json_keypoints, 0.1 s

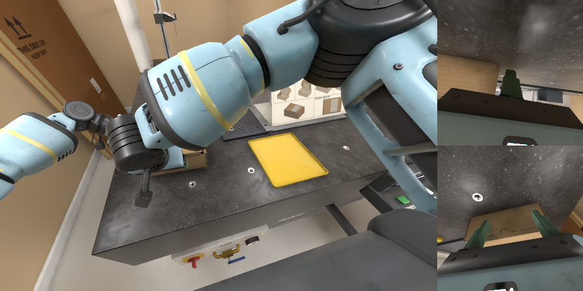R 487 62 48, 42 -2 -91, 5 100 0, 90. L 669 137 11, 3 -74 -67, 100 -1 5, 0. Base. Head -14 46. Camera 208 -20 400, 68 -17 -72, -25 -97 0
{"right": {"points": [436.5, 63.8, 157.0, 484.9, 7.0, 48.1, 490.0, 116.8, 48.6]}, "left": {"points": [665.7, 226.6, 91.4, 678.8, 137.4, 11.5, 658.9, 137.6, 10.5]}, "base": [0.0, 0.0, 0.000], "head": [-0.251, 0.799]}

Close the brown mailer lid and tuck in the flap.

{"right": {"points": [438.6, 63.5, 157.6, 487.0, 6.9, 48.7, 492.1, 116.7, 49.3]}, "left": {"points": [663.3, 227.2, 91.4, 676.5, 138.0, 11.6, 656.5, 138.2, 10.5]}, "base": [0.0, -0.1, 0.000], "head": [-0.254, 0.797]}
